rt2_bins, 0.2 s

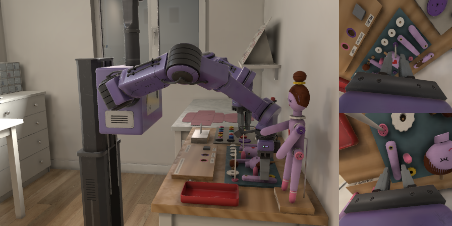R 552 -192 38, 0 0 -100, 7 100 0, 32. L 493 114 123, 0 0 -100, 86 51 0, 21. Base. Camera 451 -1228 438, -20 96 -19, 98 20 -2

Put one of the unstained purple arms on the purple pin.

0 128 128 121 128 128 128 167 128 128 105 128 128 128 197 128 128 128
